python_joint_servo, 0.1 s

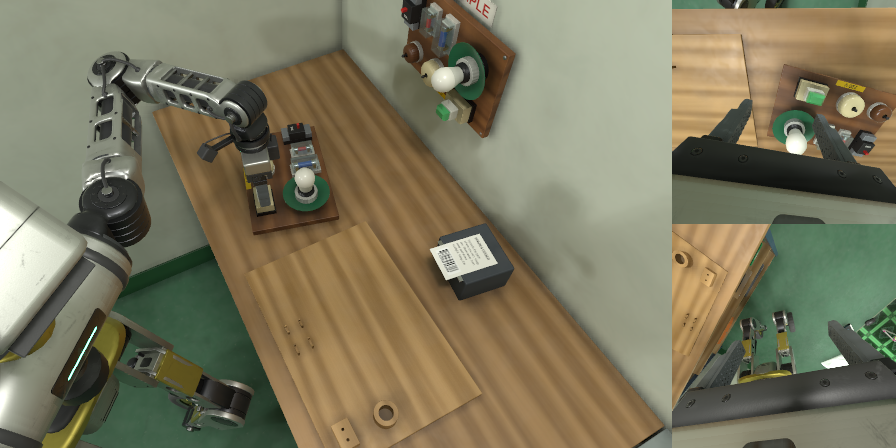R joints 149 45 -117 106 -48 97 -126, 352 -197 331, 0 0 -100, 0 -100 0, 110. L joints 82 119 -68 133 -77 98 -137, 205 432 165, 0 0 -100, -45 90 0, 80. Torso joints 351. Base. Camera 499 -152 933, -13 55 -82, 98 22 -1
right.servo_j([2.595, 0.778, -2.037, 1.851, -0.832, 1.693, -2.195])
right.gripper.move(0.110)
left.servo_j([1.436, 2.069, -1.193, 2.324, -1.349, 1.713, -2.397])
left.gripper.move(0.080)
torso.move(0.351)
base.move(0.000, 0.000, 0.000)

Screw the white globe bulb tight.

left.servo_j([1.439, 2.087, -1.187, 2.363, -1.329, 1.712, -2.374])
